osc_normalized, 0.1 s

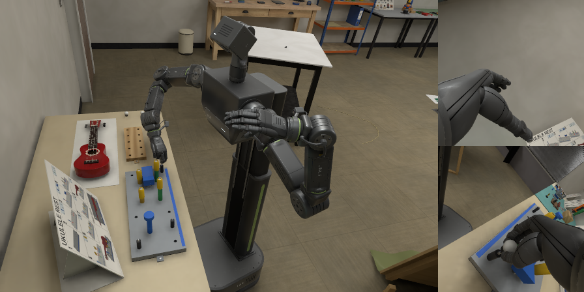R 300 -168 918, 0 -1 -100, 1 100 -1, 10, tips 13 28 104, 20 51 105, 6 50 105, -8 35 47, -18 36 43. L 312 382 1431, 56 -64 -53, -66 4 -75, 81, tips 13 10 103, 18 -89 104, 3 -90 105, -11 -90 102, -24 -88 86. Base. Camera 732 907 1844, -46 -67 -58, -85 51 9

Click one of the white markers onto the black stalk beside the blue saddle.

[0.004, -0.002, -0.009, 0.006, -0.001, 0.000, 0.99, 0.000, 0.000, 0.000, 0.000, 0.000, 0.000, 0.000, 0.000, 0.000, 0.000, 0.000, 0.000, 0.000, 0.000, 0.000, 0.000, 0.000, 0.000, 0.000, 0.000, 0.000, -1.00, 0.000, 0.000, 0.000, 0.000, 0.000, 0.000, 0.000, 0.000, 0.000, 0.000, 0.000, 0.000, 0.000, 0.000, 0.000, 0.000, 0.000, 0.000]
